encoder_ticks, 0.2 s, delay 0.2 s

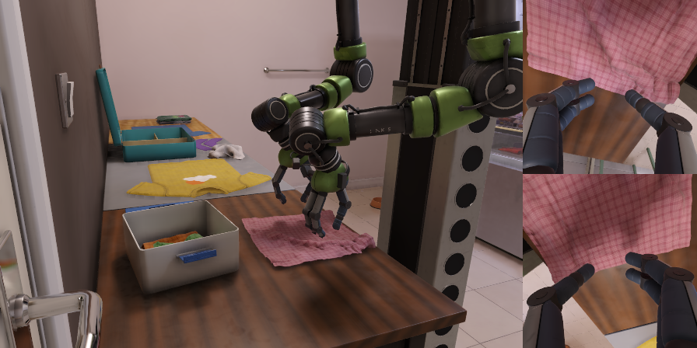R joints -22 -21 101 25 -111 41, 229 -114 73, 1 0 -100, 96 -28 1, 39, tips 0 -28 145, 12 27 146, -12 28 146. L joints -27 -19 99 28 -110 46, 232 87 72, -1 0 -100, -96 -27 1, 38, tips 0 28 146, 12 -27 147, -12 -27 147. Torso joints 793. Base. Camera 627 792 425, -31 -91 -28, -95 32 1
1796,1810,3201,2334,782,2517,39,0,-28,145,12,27,146,-12,28,146,1737,1837,3178,2368,795,2572,38,0,28,146,12,-27,147,-12,-27,147,793,0,0,2048

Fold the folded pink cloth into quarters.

1804,1834,3102,2312,834,2463,35,0,-27,145,12,25,146,-12,25,146,1731,1863,3080,2348,853,2521,35,0,27,146,12,-26,147,-12,-26,147,793,0,0,2048
